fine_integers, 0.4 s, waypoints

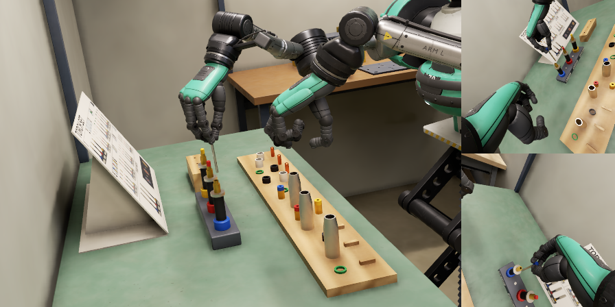R 645 86 212, 0 0 -100, 86 51 0, 0, tips 15 39 124, 24 54 126, 6 53 126, -10 41 61, -22 40 55. L 527 289 220, -1 0 -100, -86 50 1, 16, tips 17 -25 106, 17 -69 107, 6 -44 74, -10 -40 66, -22 -39 60. Base. Camera 774 1106 519, -15 -93 -32, -97 20 -12
64514,8617,21183,-15524,-27293,61,0,1531,3908,12438,2399,5440,12586,641,5294,12554,-967,4102,6093,-2178,4017,5548,52715,28852,21960,15636,-27200,-55,1589,1726,-2532,10631,1735,-6888,10720,624,-4355,7394,-991,-4023,6644,-2158,-3935,5973,0,0,0

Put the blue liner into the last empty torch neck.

64503,8987,20808,-15529,-27299,-45,0,1608,4552,12249,2295,5032,12450,624,5022,12437,-970,4112,6073,-2155,4023,5554,52700,28788,21994,15637,-27201,-54,1580,1675,-2531,10624,1730,-6902,10726,623,-4357,7348,-1001,-3967,6613,-2140,-3941,5970,-3,7,1
